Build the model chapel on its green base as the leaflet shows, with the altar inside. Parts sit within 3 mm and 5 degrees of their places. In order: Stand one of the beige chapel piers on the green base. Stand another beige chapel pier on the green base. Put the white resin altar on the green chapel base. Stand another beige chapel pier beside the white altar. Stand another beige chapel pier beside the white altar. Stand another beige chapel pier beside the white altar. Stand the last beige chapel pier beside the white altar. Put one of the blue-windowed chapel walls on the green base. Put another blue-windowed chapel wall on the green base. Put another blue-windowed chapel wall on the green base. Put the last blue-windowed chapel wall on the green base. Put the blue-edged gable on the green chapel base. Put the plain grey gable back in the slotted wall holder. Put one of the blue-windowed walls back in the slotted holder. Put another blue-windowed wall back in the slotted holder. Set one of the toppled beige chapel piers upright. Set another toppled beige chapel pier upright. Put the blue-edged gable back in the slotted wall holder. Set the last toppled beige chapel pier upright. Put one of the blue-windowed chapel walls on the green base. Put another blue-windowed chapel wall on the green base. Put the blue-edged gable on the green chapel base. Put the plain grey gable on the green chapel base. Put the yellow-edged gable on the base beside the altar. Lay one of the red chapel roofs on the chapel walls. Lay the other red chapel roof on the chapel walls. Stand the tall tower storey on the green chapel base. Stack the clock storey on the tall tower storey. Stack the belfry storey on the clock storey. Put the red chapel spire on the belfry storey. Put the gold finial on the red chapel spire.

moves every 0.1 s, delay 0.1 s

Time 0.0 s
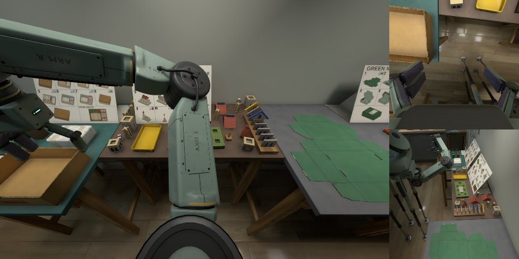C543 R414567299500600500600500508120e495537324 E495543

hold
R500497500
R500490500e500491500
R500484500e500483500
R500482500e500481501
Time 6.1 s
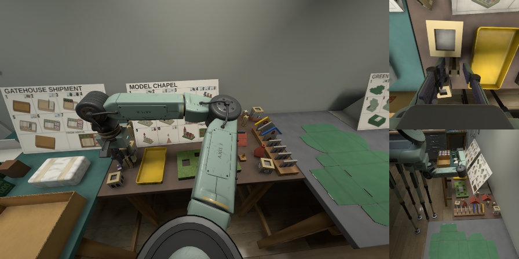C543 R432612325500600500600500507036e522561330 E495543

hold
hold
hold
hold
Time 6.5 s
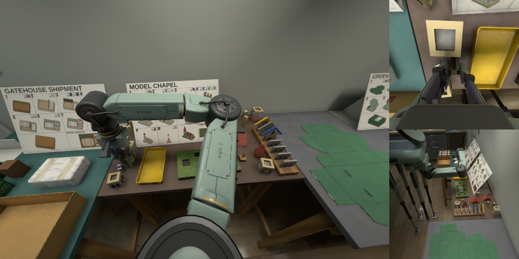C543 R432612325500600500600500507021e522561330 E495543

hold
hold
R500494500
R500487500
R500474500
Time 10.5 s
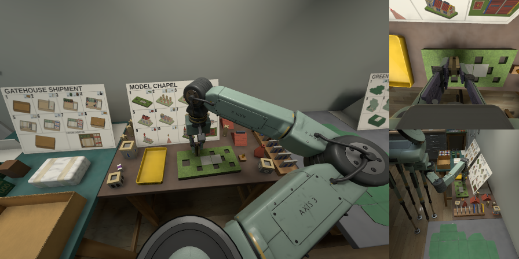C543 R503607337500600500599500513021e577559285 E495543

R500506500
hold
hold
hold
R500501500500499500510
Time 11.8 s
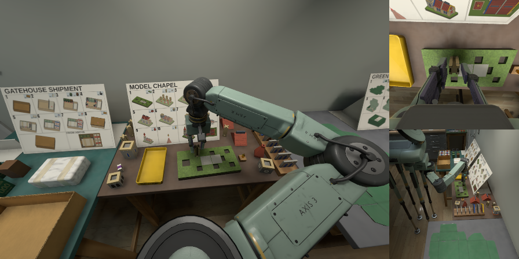C543 R503605337500600500599500514031e576559285 E495543

R475474506500504500500
R459484509500507500500
R449493511500508500500
R448500511500509500500e464481534
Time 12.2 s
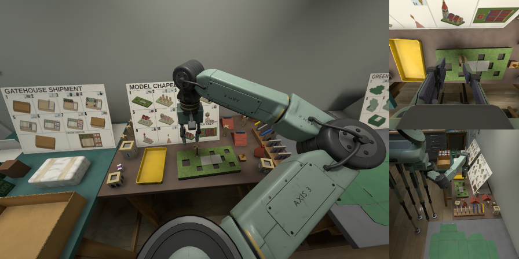C543 R494594339500600500600500508040e570551292 E495543

R446501512500509500500e461482533
R445500512500509500500e458488534
R446501512500509501500e458504537
R446501512501509501500e456506535
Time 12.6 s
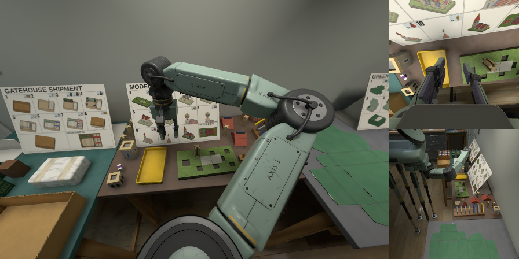C543 R472594344500600500600500496040e554544307 E495543

R446502512501509500500
R445501512501509500500
R445501512500509501500
R446501512500509501500
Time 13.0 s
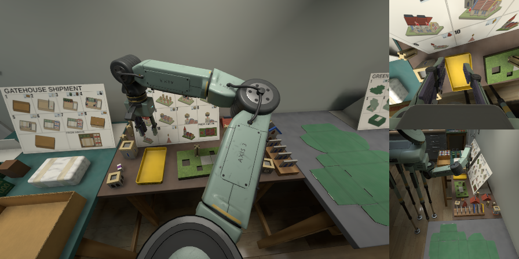C543 R449594349501600500599499483040e534544320 E495543

R446501512501509501500
R449502511501509500500
R452505511501508500500
R463509509501506501500
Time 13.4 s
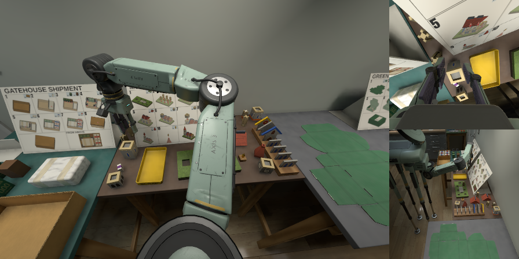C543 R427595354501600499595499470040e513544327 E495543

R478512505501504501500
R491513503
R496511502
R499507501
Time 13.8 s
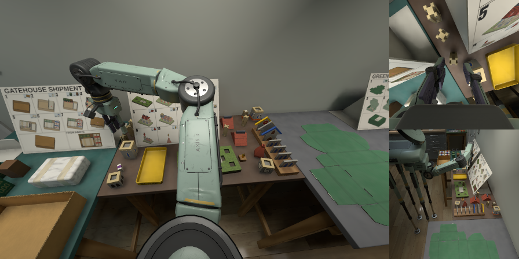C543 R416599356500600500593500464040e502546329 E495543

R500505500
hold
R500502500
hold
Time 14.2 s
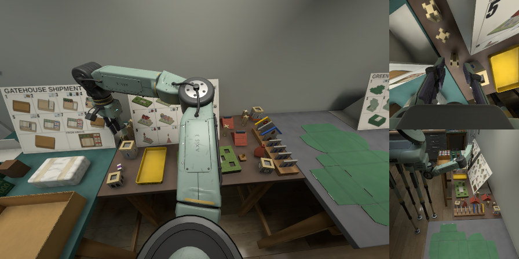C543 R416601356500600500593500464040e502548329 E495543

hold
hold
R500504500
R500508499
R500515499
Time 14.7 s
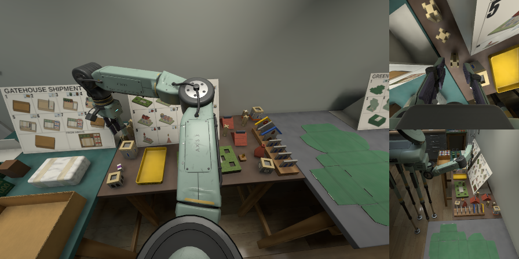C543 R416602356500600500593500464040e502548329 E495543

R500519500
R501519500
R501514500
R500507500
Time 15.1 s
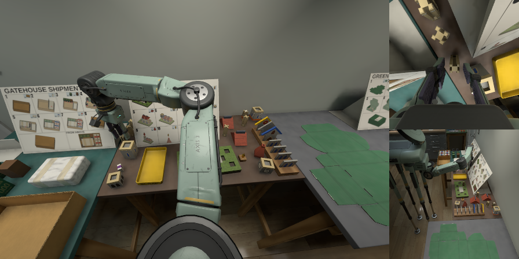C543 R416609356500600500593500464040e503551330 E495543

R500503500
hold
R500501500500500500460
hold
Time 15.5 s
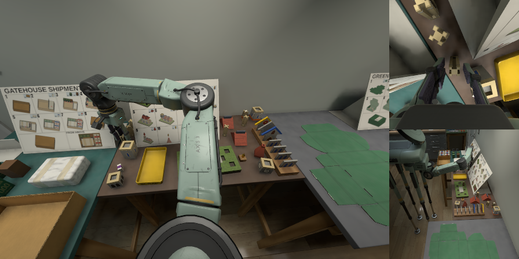C543 R416611356500600500593500464040e503552331 E495543

hold
hold
hold
hold
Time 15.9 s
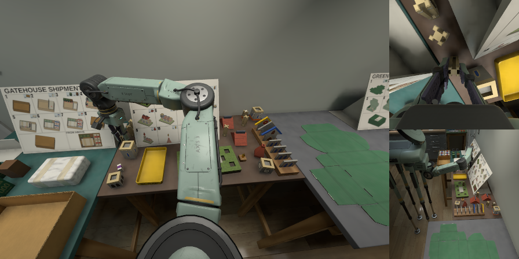C543 R416611356500600500593500464022e503552331 E495543

hold
hold
R500494500
R500485500
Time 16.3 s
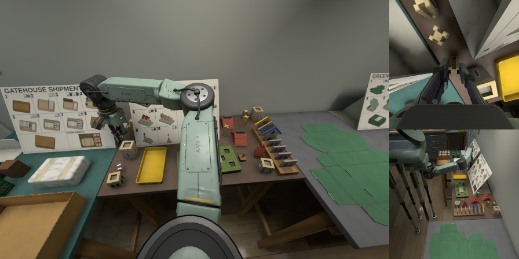C543 R416611356500600500593500464021e503552331 E495543

R500471500
R500459500
R502449499
R507448497500501500500
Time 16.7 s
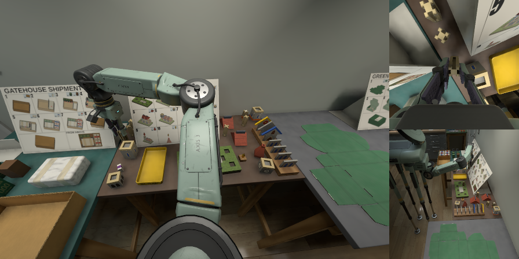C543 R416601356500600500593500464021e502547329 E495543

R522461491500507500500e517488494
R538480485500513499500e536496495
R549494481499517500500e550496491
R554499479499519500500
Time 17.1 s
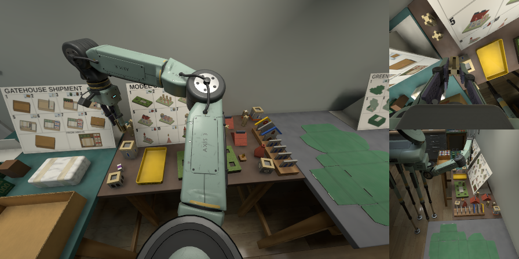C543 R424585353500600501590501456021e509542326 E495543

R555502478499519499500e555503485
R555503478499519499500e553512486
R555504478499519499500
R556503478499519499500
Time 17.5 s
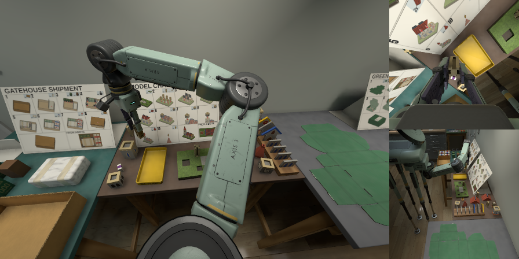C543 R446585344500600501575501434021e532542320 E495543

R555503477499519500500
R554503478499519500500
R555503477499520500500
R556502477499520499500
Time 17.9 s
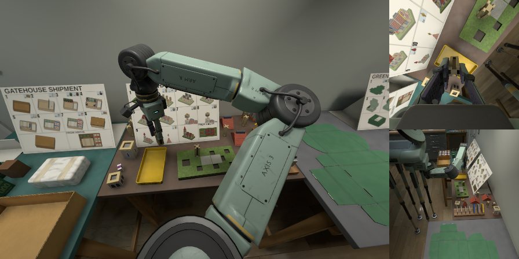C543 R469586334499600501555501416021e553544307 E495543

R555503477498519499500
R555505479499518499500e538504446
R551514480499517500500e534507445
R543523482499515500500e528512452
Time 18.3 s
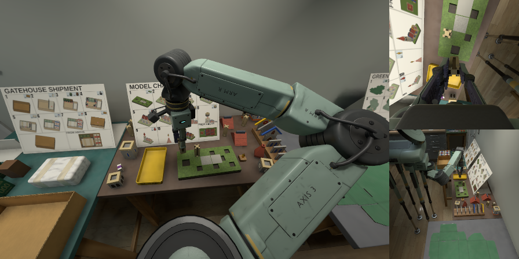C543 R492587325500600501530501405021e571546286 E495543

R530529488499511500500e520517468
R516529493500506499500
R507523497500503499500
R503517498
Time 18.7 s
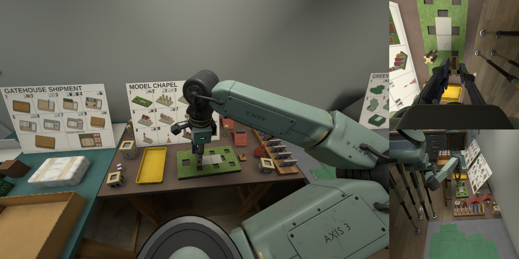C543 R505597320500600500514500401021e580552272 E495543

R501510500
R500508500
R500505500
R500503500
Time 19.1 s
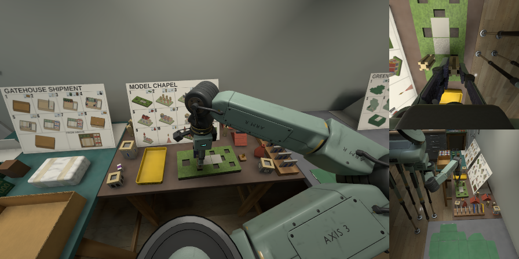C543 R505603319500600500513500401021e581554271 E495543

hold
R500501500
hold
hold
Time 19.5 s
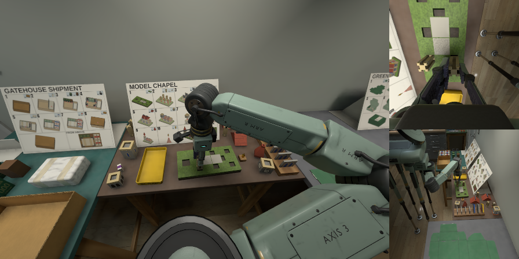C543 R506603319500600500513500401021e581555271 E495543

hold
R500501500501500500500
R500503500
R500505500501501500500
R500505500
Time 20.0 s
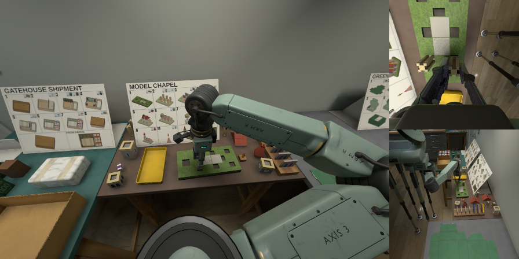C543 R505604319500600501513501401021e581555271 E495543

R500505500
R500505499
R500505500
R500505500
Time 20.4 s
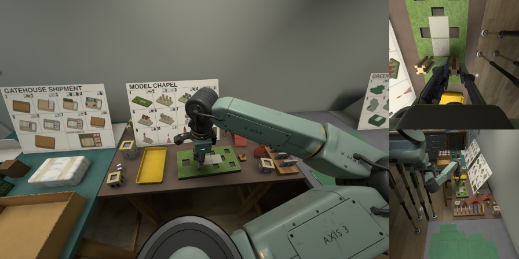C543 R506606319500600501513501401021e582556271 E495543

R500504500
hold
hold
R500500500500500500510
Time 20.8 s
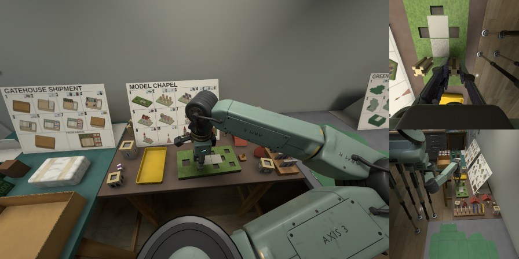C543 R506608319500600502513502401021e582556271 E495543

hold
hold
hold
R500499500
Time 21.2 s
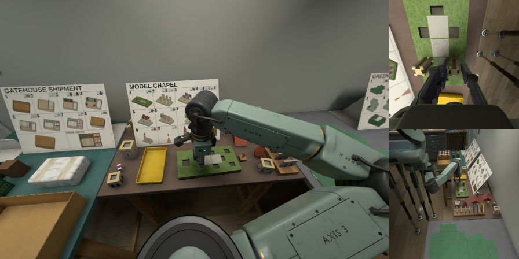C543 R506608319500600502513502401031e582556271 E495543

R500494500
R500486500
R500475500
R497468500500501500496
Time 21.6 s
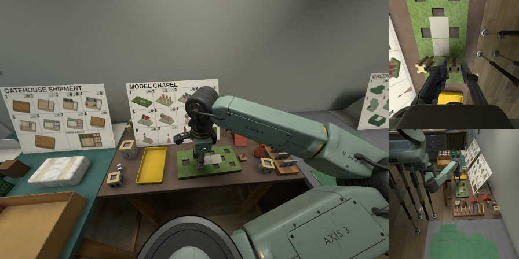C543 R506604319500600502513502401031e581555271 E495543

R483472501500507500500
R466483501500513500500
R456493501499518500500e476475533
R452498500499520500500e474491546
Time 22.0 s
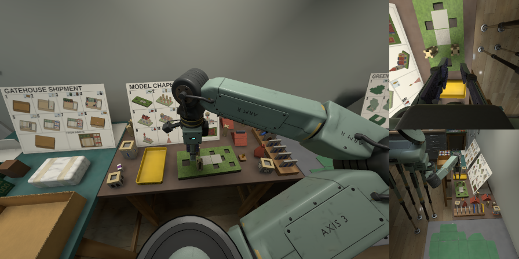C543 R496594320501600502500502400027e577546275 E495543

R451500501500520501500e472501551
R451501501500520501500e469503549
R451501501500520501500e465502546
R451501500500520501500e462503543
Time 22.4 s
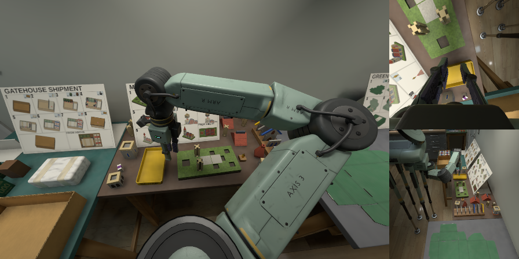C543 R476594320501600501471501404027e564544295 E495543

R450501501500520501500e458504542
R450501501500521501500e456500536
R450500501500521501500e454502533
R451500500501521500500e453500528
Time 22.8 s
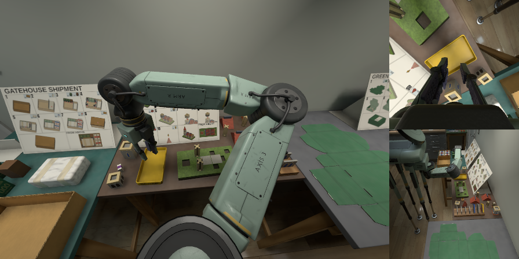C543 R456595320501600500445500417027e547544312 E495543

R451501501500520500500e451505527
R451501501500520501500e453501520
R452503501500520501500e454498515
R456506501501519501500e458505514
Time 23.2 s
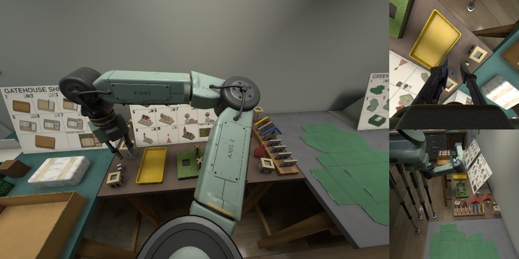C543 R435595321501600500423500436027e527545323 E495543

R466518500501515501500e467515514
R478532500500509501500
R490534501
R497527501
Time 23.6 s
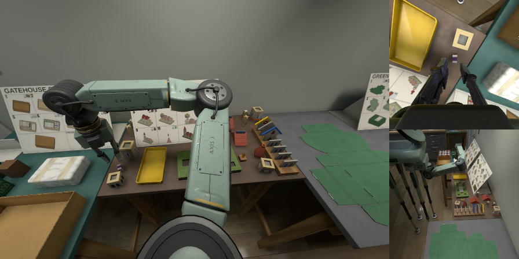C543 R423604321501600499413500451027e513549328 E495543

R500517500
R501511500
R501507500
R500505500
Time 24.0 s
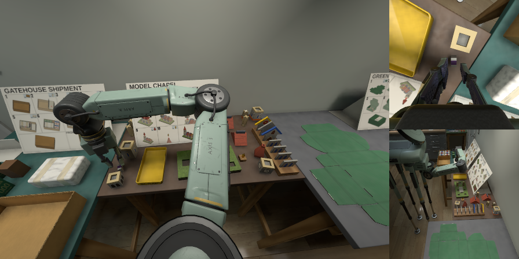C543 R422611321500600500413500451027e512552330 E495543

R500502500
R500501500
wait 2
R500505500500501500500
R501511500
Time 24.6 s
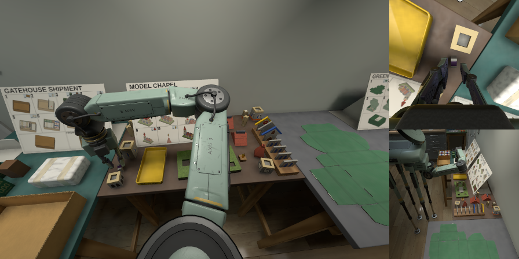C543 R422612321500600500413500451027e512553330 E495543

R501516500
R501518500
R500513500
R500507500
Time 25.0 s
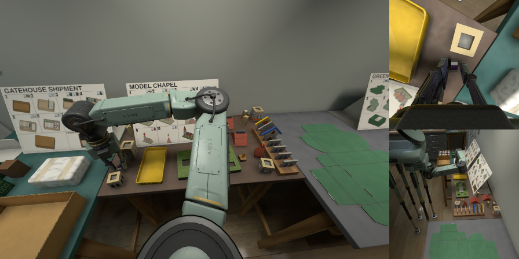C543 R423618321500600500413500451027e513555331 E495543

hold
hold
R500500500500500500473
hold
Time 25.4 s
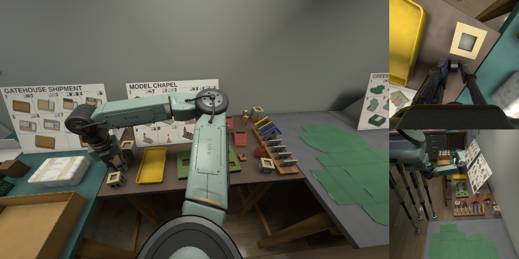C543 R423619321500600500413500451027e513556331 E495543

hold
hold
hold
hold
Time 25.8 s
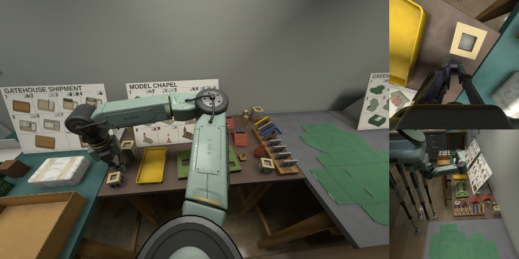C543 R423619321500600500413500451013e513556331 E495543

hold
hold
R500494500
R500487500
R500474500
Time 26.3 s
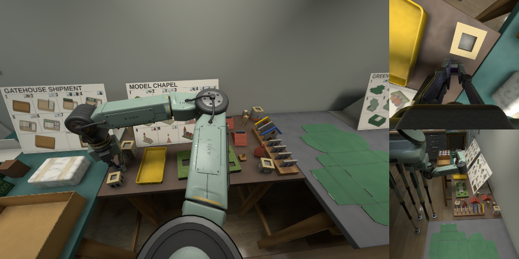C543 R423619321500600500413500451013e513556331 E495543

R501464500
R509457501500501500500
R521458502500502500500
R537472504500503500500e535493489
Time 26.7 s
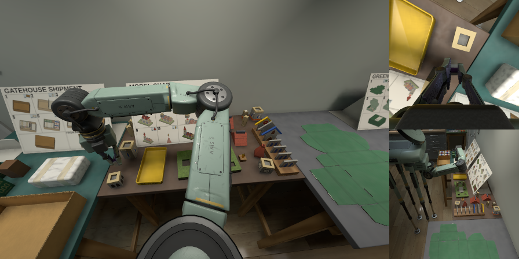C543 R424605321500600500412500452013e514549328 E495543

R549488505500505499500e546503488
R555497506499506499500e552506484
R556498506499505499500e553506479
R556498505500505499500e552508476
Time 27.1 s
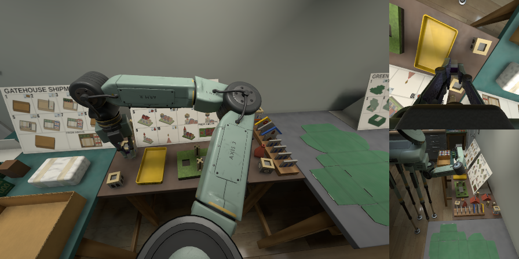C543 R442597323499600500409500458013e532549323 E495543

R556498505500506499500
R557498506499506499500
R557498506499505499500
R556498506500505499500e544504460
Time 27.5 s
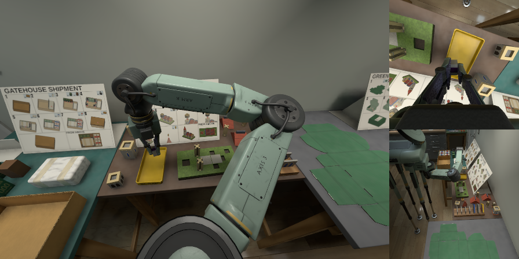C543 R465596325500600500406500465013e553552311 E495543

R556498506500506499500e541497454
R556498506500506500500e537498452
R555499506500505500500e531494450
R556500506500505499500e527498452
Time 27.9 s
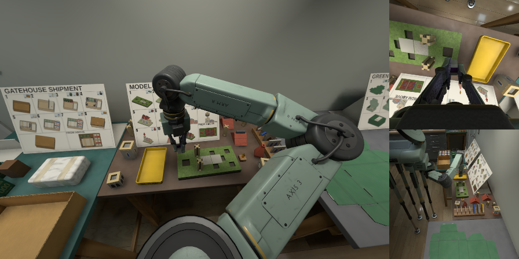C543 R488595327499600500404500472013e570553293 E495543

R555501506500506499500e522503457
R555505506500506499500e518499455
R555511506500506499500e515500457
R549518505500505499500e513510467
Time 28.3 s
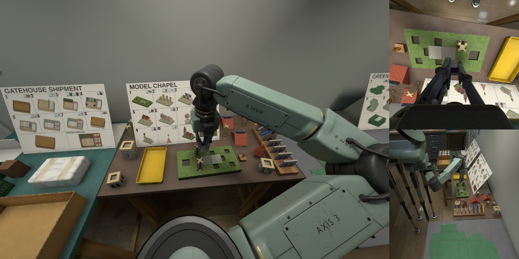C543 R511596330500600500402500480013e580553273 E495543

R542524505500504500500e512518475
R531525503500503500500e509518482
R519522502
R509517501
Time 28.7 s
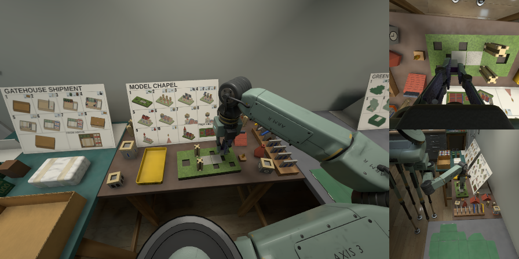C543 R529605331499600500401499486013e585559262 E495543

R504513501
R502509500
R500506500
R500504500
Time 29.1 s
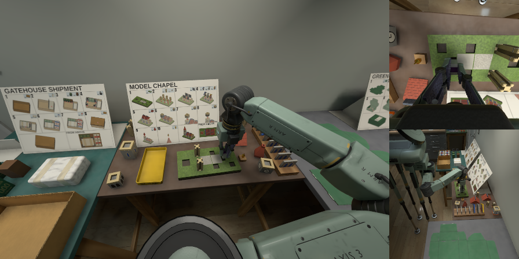C543 R532610332500600500401500486013e586562260 E495543

hold
R500501500
R500501500
hold
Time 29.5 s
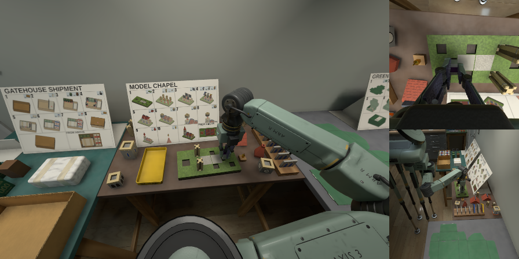C543 R532612332500600500401500486013e586563260 E495543

hold
hold
R500502500500501500500
R500504500
R500505500
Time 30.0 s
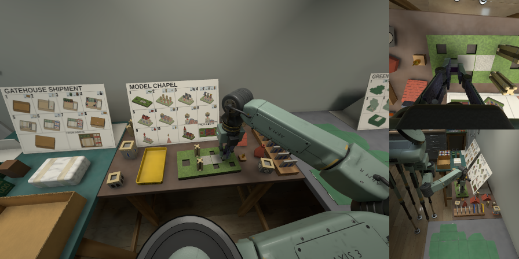C543 R532612332500600500401500487013e586563260 E495543

R500505500
R500505500
R500505500
R500505500
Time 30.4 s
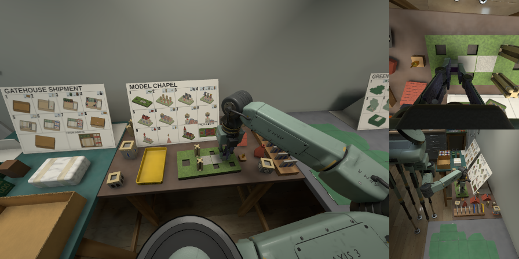C543 R532614332500600500401500487013e586564260 E495543

R500505500
R500504500
hold
R500502500499500500500
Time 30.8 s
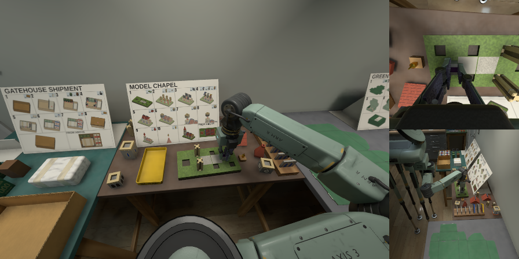C543 R532616332500600500401500487013e586565260 E495543

hold
hold
R500502499500500500510
hold
